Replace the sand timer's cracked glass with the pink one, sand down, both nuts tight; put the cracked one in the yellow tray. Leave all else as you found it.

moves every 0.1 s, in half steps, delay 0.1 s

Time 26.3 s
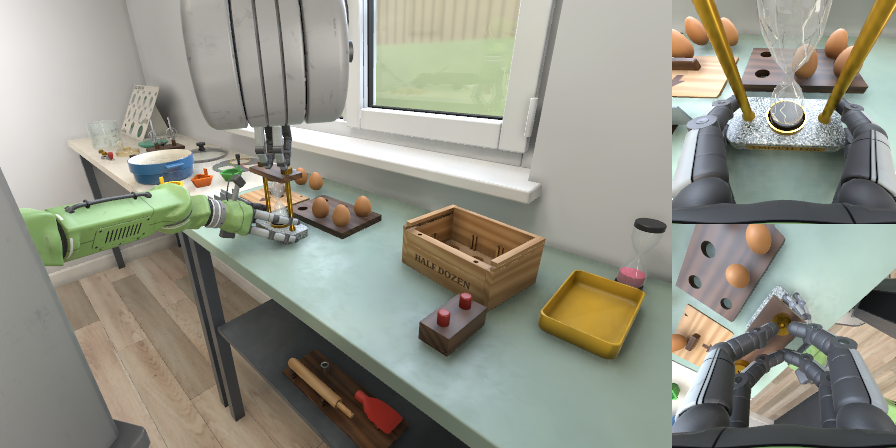C526 R464554438500600501501501400009t518487645i518513646m482506643r482494643e479499362 L458592446566542562569500427103t518564648i518444651m482427646r482579644e388542339

R512508478500382500500m500494498r500506498e507518482
R515508481498380500500t500508497i500488495m500495498r500505498e508516486
R518506485498380500500t500507497i500490495m500496498r500504498e507514493 Le500494502
R520506488498382498500t500506498i500491497m500497499r500503499e507514495
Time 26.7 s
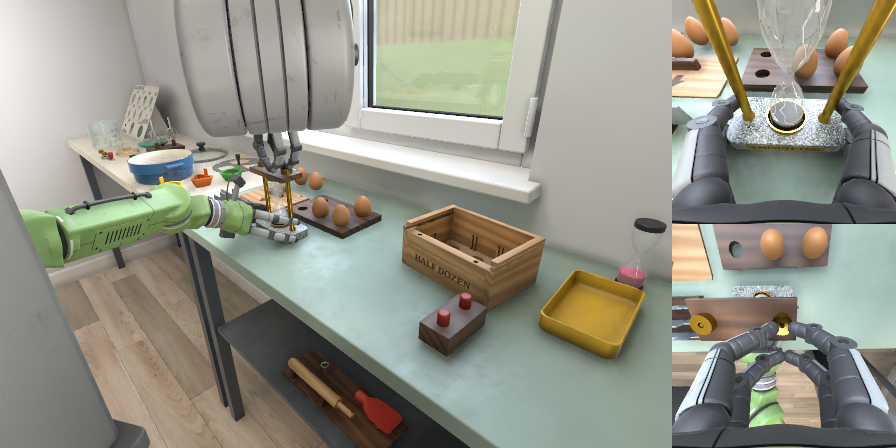C526 R466554434500600502576501435009t519487646i518513646m482506644r482494643e480501358 L458592446566542562569501427103t518564648i518444651m482427646r482579644e388543339

R521506494498382498500m500498499r500502499e506504499
R522506498498384498500i500492497e507500503
R518506501498398500500t499505498m500498499r500502499e505500505
R514508501498422498500m500499499r500501499
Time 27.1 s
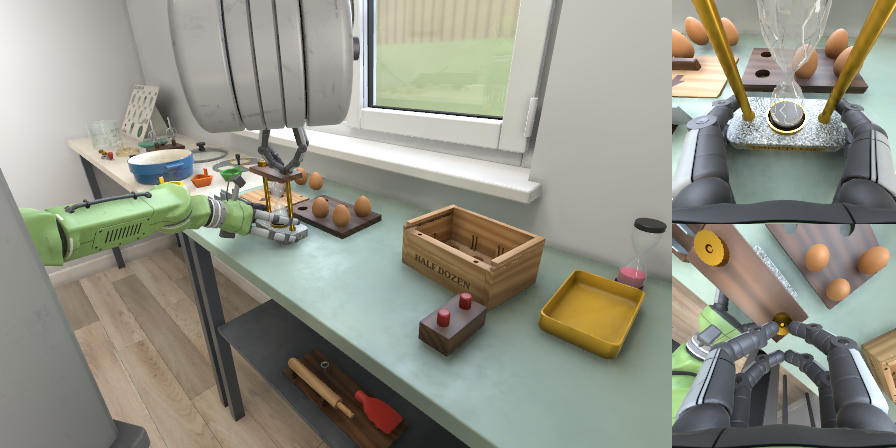C526 R470554434500600501599500514009t519487646i518513646m482507644r482493644e481502357 L459592446566542562569500427103t518564648i518445651m482427646r482579644e388542339

R508506499498454498500t500501499i500497498m500503500r500497500
Rt500494501i500505500m500511502r500489502
Rt500489501i500511501m500516503r500484503
R501506496t499487502i500512502m500514503r500486503
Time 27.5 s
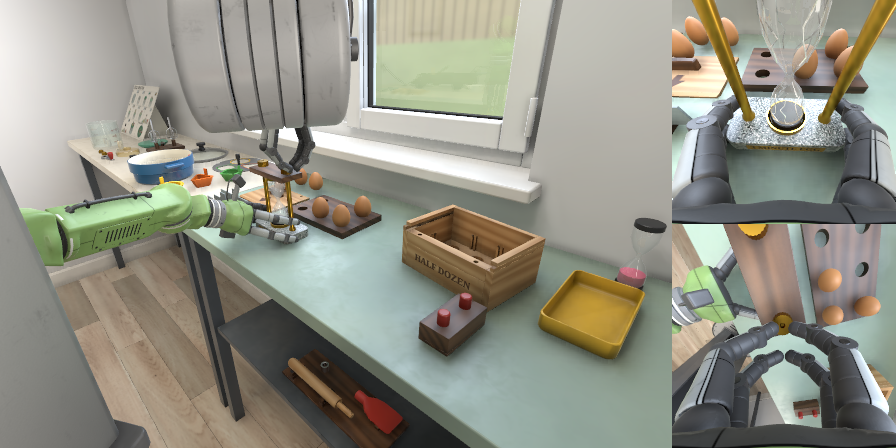C526 R472554434500600501587500549010t519487645i518513645m482510644r482490644e482501358 L459592446566542562569500427103t518564648i518445651m482427646r482579643e388542339

Rt499486502i500509501
Rt500487503i500504500
Rt500487503i500501500m500502500r500498500
Rt500488503
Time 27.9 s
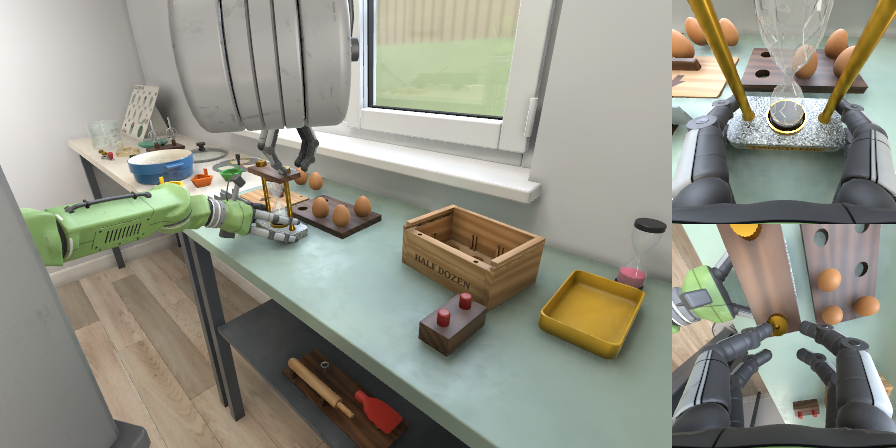C526 R472554434500600501587500549029t518480644i518525647m482523647r482477647e482501358 L458591446566542562569501427103t518564648i518445651m482427646r482579644e388542339

R499506496t500488503
R499504496t500488504
R499500496 Li500510501
R500490498502504500500t500503500
